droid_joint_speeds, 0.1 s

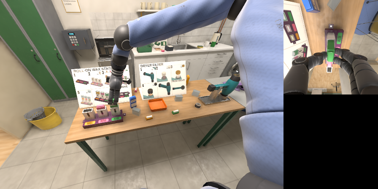R joints 123 23 -109 120 -51 22 11, 600 100 162, -3 30 -95, -100 -5 2, 17, tips 0 -21 176, 15 18 178, -15 19 178. Torso joints 553. Base. Head -8 39. Camera 141 -16 560, 77 -11 -63, -15 -99 0

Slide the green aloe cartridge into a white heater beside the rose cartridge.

[-0.12, -0.02, -0.05, 0.02, 0.02, -0.15, -0.03, 0.99, 0.000, 0.000, 0.000, 0.000, 0.000, 0.000, 0.000, 0.000, 0.000, 0.002, 0.000, 0.000, 0.00, 0.00, 0.00]
